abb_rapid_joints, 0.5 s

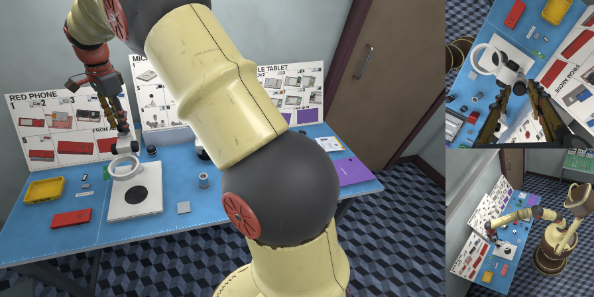R joints -35 27 18 66 0 69 82, 604 398 245, 0 -1 -100, 74 68 -1, 42. Torso joints 181. Base. Camera -13 137 695, 72 -9 -69, -11 -99 1
MoveAbsJ [-34.8,27.4,18.2,65.6,-0.2,68.8,82.4], vmax, fine, tool0;
g_MoveTo 42.3;
Set_torso [181.0];
Set_base [0.0,0.0,0.0];

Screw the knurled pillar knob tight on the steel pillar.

MoveAbsJ [-34.7,27.5,18.1,65.4,0.0,68.9,17.7], vmax, fine, tool0;
Set_base [-0.1,0.1,0.0];
